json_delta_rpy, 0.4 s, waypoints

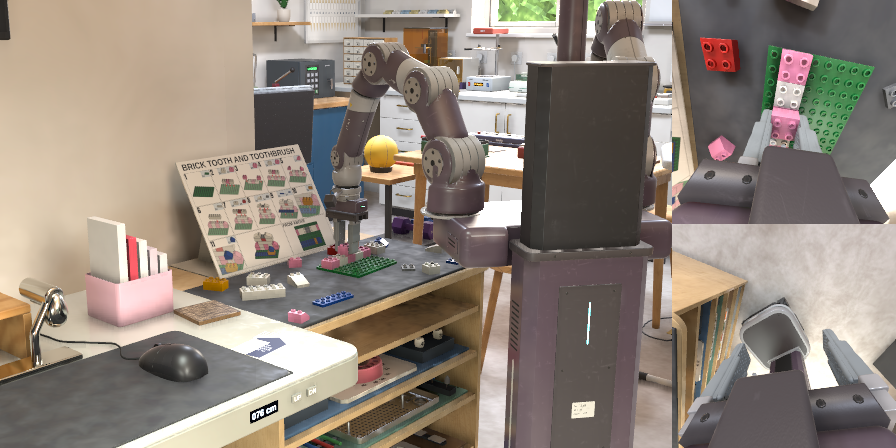R 312 -233 856, 0 0 -100, -33 -95 0, 94. L 407 349 772, -1 1 -100, -74 -68 0, 31. Base. Camera -1666 717 1319, 96 -16 -23, -16 -99 0

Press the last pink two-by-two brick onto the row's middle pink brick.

{"right": {"position": {"x": -0.1, "y": -0.2, "z": -0.1}, "rotation": {"roll": 0.0, "pitch": 0.1, "yaw": 0.0}}, "left": {"position": {"x": -0.8, "y": -0.2, "z": -10.7}, "grip": 0.22}}
